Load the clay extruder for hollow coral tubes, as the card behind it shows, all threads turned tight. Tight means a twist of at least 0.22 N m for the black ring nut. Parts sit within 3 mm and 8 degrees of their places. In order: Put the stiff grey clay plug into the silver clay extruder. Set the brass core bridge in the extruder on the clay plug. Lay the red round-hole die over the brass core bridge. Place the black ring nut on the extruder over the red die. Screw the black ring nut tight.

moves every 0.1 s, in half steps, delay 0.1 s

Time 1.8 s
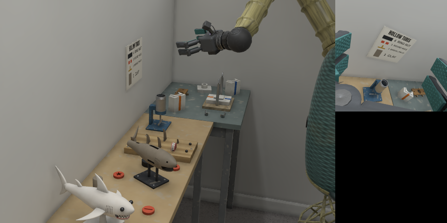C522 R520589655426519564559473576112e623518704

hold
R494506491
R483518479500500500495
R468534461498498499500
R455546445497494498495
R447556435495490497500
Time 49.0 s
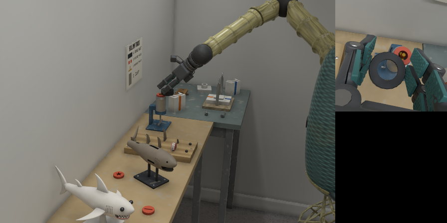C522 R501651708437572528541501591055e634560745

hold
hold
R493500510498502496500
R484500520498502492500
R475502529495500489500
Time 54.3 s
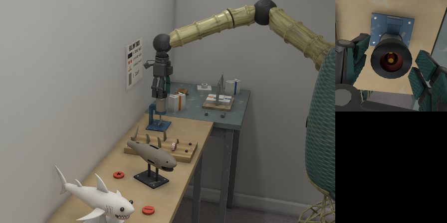C522 R495662718500600500541500591071e609569736

R498500499
hold
hold
R500498500500500500482
hold
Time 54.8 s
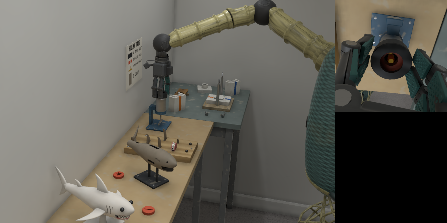C522 R495662718500600500541500591058e609569736

hold
hold
R500498500500504500500
R500500500500534500500
R500500500500574500500
R500500500500598500500
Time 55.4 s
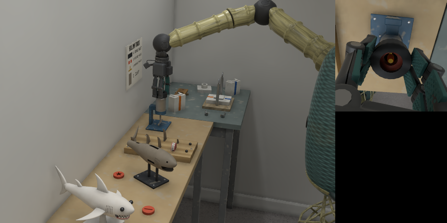C522 R495662718500600500556500583054e608567735

R500498500499602502500
R500498500499602502500
R500498500499602502500
R498498499501602503500
R498498499501602503500
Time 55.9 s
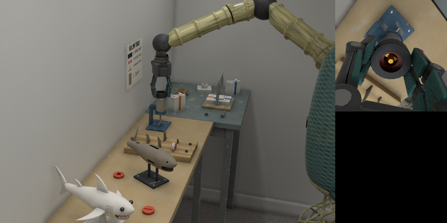C522 R495662718501600500600499502054e606560730

R498498499501602503500
R498498499501602503500
R498498499502602501500
R498498499502598501500
R498498499502568501500
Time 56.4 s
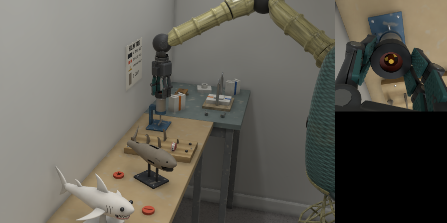C522 R496662718501600499568499426054e604554724

R498498499502528501500
hold
hold
R498498499502498501514
hold
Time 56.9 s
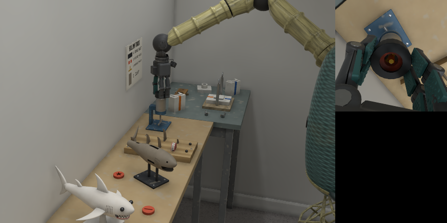C522 R496663718501600499542499409054e603551721

hold
hold
R500500500502482501500
R500500500502440501500
R501500498500406500500
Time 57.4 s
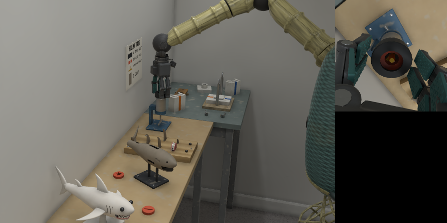C522 R495662718500600500552500414068e604552723

R500500500498392499500
R500500500501390498500
R500500500501388498500
R502500497500388500500
R501500498500390500500
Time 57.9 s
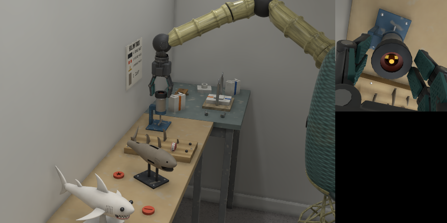C522 R495662718500600500600500498068e607561731

R500500500500390500500
R498500499501394498500
R501500498501394498500
R501500498500396500500
R501500498498394499500
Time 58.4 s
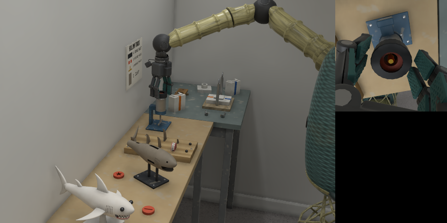C522 R495662718500600501563499577068e609568735

R500500500501394498500
R498500499501396498500
R499500497500396500500
R501498498498394499500
R503500499500396500500
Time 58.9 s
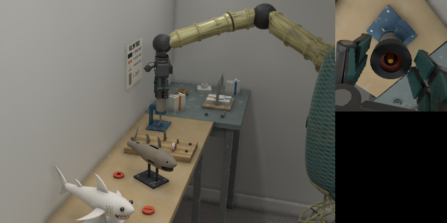C522 R495662718500600500461500592068e610576740

R500500500500396500500
R498498499501396498500
R499500497501394498500
R499500497500394500500
R501500498500394500500
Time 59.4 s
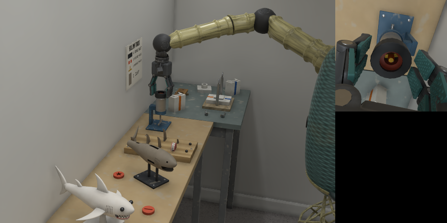C522 R495662718500600500402500519068e611581742

R501500498501396498500
R500500500501396498500
R500498500500394500500
R501500498500394500500
R501500498501394498500
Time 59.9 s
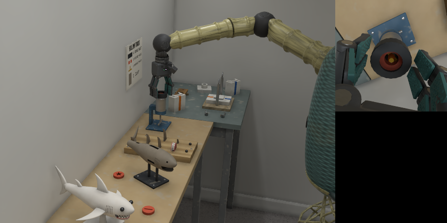C522 R495662718500600500423500437068e611584743

R499500497501394498500e500540510
R498498499500410500500
R502502501500450500500e504524508
hold
hold
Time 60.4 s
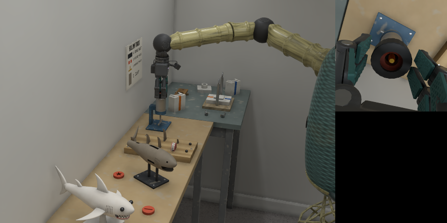C522 R496662718500600500493500400068e612591746

R499498497500502500476
R498498499
R500498500500500500500
hold
R498500499500516500500
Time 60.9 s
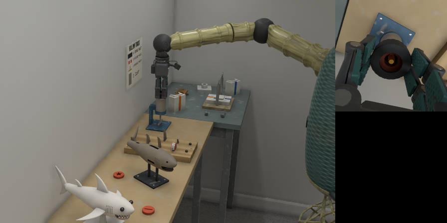C522 R496662718500600500492500400055e612591745

R499500497500554500500e496458488
R498500499500588500500e495442482
R500500500500604500500
R500500500499606502500
R500500500499606502500
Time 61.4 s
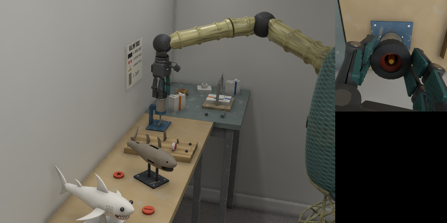C522 R496662718500600500441500419055e611583743

R500498500501606503500
R500498500501606503500
R500498500501606503500
R500498500501606503500
R502498501501606503500
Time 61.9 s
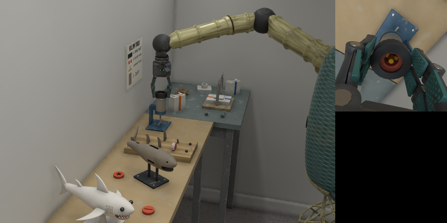C522 R495663717501600500400501505055e610578741

R502498501501608503500
R502498501501608503500
R502498501502606501500
R502498501502606501500
R503498499502606501500
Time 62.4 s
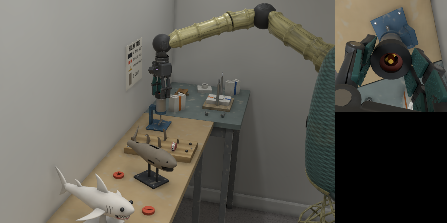C522 R495663717500600499458501591055e609572738

R503498499502608501500
R503498499502606501500
R503498499502606501500
R503498499503606499500
R503498499501606498500
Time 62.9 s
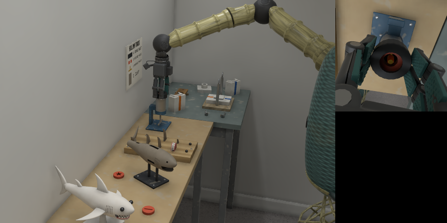C522 R495663718500600499544501590055e608566735

R503498499500606500500
R503498499502608501500e489460471
R503498499500610500500
R502498497500612500500
R501498498500610500500
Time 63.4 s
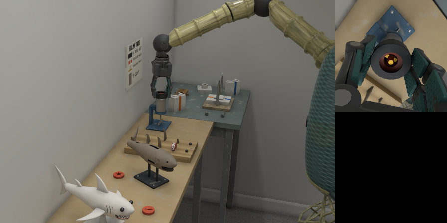C522 R495663718500600500600500500055e605556727

R501496498500612500500
R501496498500612500500
R501496498502612501500
R501496498502598501500
R501496498502556501500
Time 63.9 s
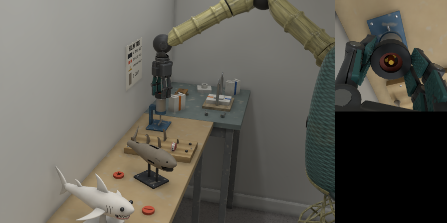C522 R496663718500600500559500419055e602549719

R500496500502518501500
hold
hold
R500496500502498501513
hold
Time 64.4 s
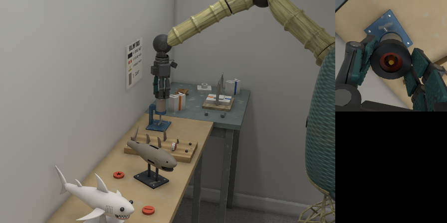C522 R496663718500600500537500407055e601546716

hold
R499500497500500500500
R499500497500486500500
R501500498500446500500
R500500500500408500500e513526531
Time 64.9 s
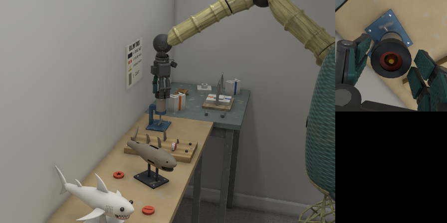C522 R495663718500600500541500409068e601546716

R500500500501392498500
R500502500501388498500
R499500497500388500500
R501500498500390500500
R502500501501392498500
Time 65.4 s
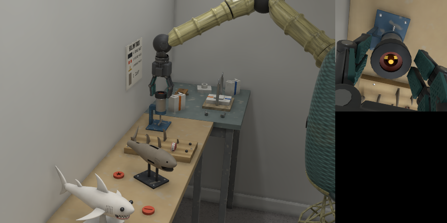C522 R496663718500600500600500491068e606557727

R498500499501390498500
R499500497500390500500
R501500498500390500500
R502500501501392498500
R500500500501394498500
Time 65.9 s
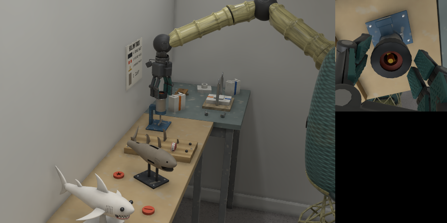C522 R496663718500600500567500574068e608564733

R499500497498396499500
R499500497498394499500
R500500500500396500500
R500500500501394498500
R499500497501396498500
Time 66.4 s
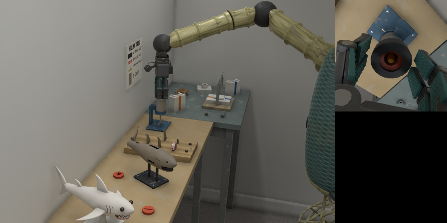C522 R496663718500600500466500594068e610573738

R499500497500396500500
R500498500500396500500
R501500498500396500500
R501500498501394498500
R501500498501394498500
